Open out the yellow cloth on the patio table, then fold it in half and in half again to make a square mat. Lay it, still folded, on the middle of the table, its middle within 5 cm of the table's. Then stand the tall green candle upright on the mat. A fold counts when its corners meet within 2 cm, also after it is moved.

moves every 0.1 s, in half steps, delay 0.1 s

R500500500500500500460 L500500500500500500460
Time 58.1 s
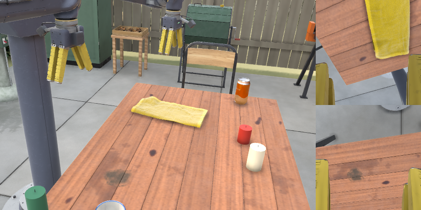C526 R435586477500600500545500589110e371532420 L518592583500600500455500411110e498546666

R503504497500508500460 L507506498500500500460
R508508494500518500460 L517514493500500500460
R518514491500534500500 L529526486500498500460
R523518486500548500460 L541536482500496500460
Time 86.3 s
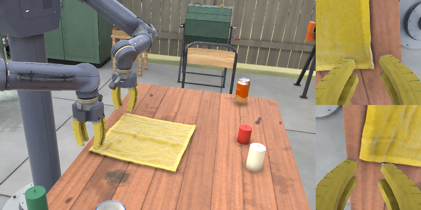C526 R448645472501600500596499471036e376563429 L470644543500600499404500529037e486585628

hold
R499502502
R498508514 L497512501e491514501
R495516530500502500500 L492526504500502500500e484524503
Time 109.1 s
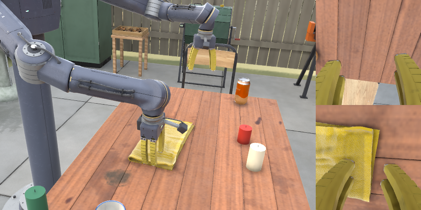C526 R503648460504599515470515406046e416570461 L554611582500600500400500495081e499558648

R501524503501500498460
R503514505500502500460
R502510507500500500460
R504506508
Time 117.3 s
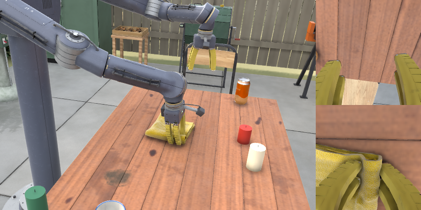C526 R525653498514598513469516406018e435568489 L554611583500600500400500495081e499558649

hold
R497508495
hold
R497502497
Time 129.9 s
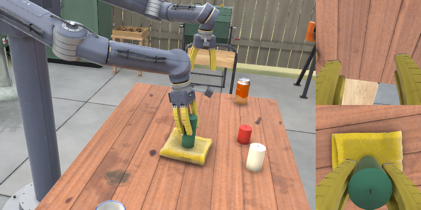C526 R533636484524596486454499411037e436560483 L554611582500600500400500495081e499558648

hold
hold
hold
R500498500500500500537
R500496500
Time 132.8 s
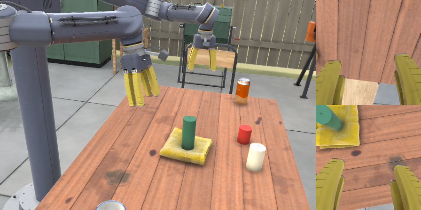C526 R494601470524596486454499411076e404541437 L554611582500600500400500495081e499558649

hold
hold
hold
hold
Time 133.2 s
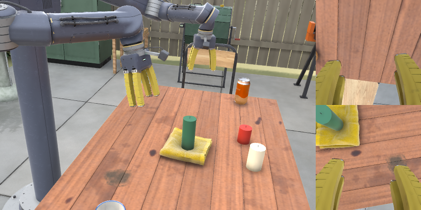C526 R494601470524596486454499411076e404541437 L554611582500600500400500495081e499558649

done
